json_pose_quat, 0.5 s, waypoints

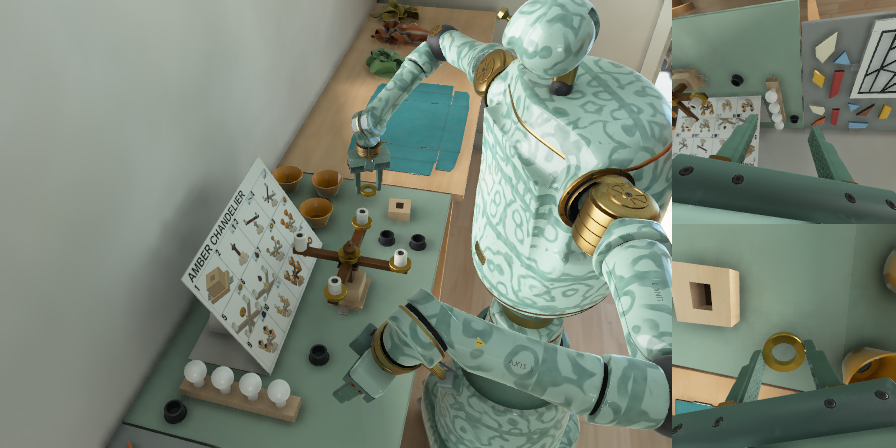R 315 -440 47, 0 0 -100, 100 8 0, 48. L 480 365 325, 35 -33 -88, 68 73 -1, 62. Base. Camera 556 850 1047, -8 -75 -66, -99 13 -3
{"right": {"position": [0.315, -0.440, 0.047], "rotation": [0.002, -0.679, -0.734, 0.000], "gripper": 0.048}, "left": {"position": [0.480, 0.365, 0.325], "rotation": [0.230, 0.352, 0.903, -0.092], "gripper": 0.062}, "base": [0.000, 0.000, 0.000]}

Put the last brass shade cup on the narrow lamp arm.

{"right": {"position": [0.413, -0.304, 0.133], "rotation": [0.003, -0.546, -0.838, 0.001], "gripper": 0.039}, "left": {"position": [0.481, 0.365, 0.325]}}
